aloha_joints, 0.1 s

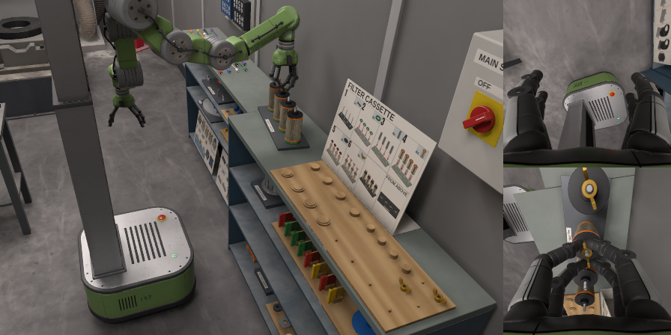R joints -16 41 18 49 127 138 149, 632 -39 919, 0 -1 -100, 100 -9 0, 2, tips 18 -12 147, 18 6 146, -18 11 147, -18 -7 147. L joints 92 -11 -10 98 28 -93 94, 74 433 606, 0 0 -100, 93 -36 0, 126, tips 18 74 147, 18 -74 147, -18 -74 147, -18 74 147. Torso joints 709. Base. Camera -67 -1460 1622, 31 76 -57, 93 -36 3
[1.607, -0.183, -0.167, 1.703, 0.488, -1.619, 1.646, 1.00, 0.018, 0.074, 0.147, 0.018, -0.074, 0.147, -0.018, -0.074, 0.147, -0.018, 0.074, 0.147, -0.281, 0.707, 0.317, 0.864, 2.215, 2.415, 2.594, 0.02, 0.018, -0.012, 0.147, 0.018, 0.006, 0.146, -0.018, 0.011, 0.147, -0.018, -0.007, 0.147, 0.709, 0.000, 0.000, 0.000]

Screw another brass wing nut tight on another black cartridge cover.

[1.606, -0.183, -0.167, 1.702, 0.487, -1.619, 1.646, 1.00, 0.018, 0.074, 0.147, 0.018, -0.074, 0.147, -0.018, -0.074, 0.147, -0.018, 0.074, 0.147, -0.282, 0.705, 0.317, 0.866, 2.216, 2.415, 2.598, 0.03, 0.018, -0.013, 0.146, 0.018, 0.007, 0.146, -0.018, 0.012, 0.147, -0.018, -0.007, 0.147, 0.709, 0.000, 0.000, 0.000]
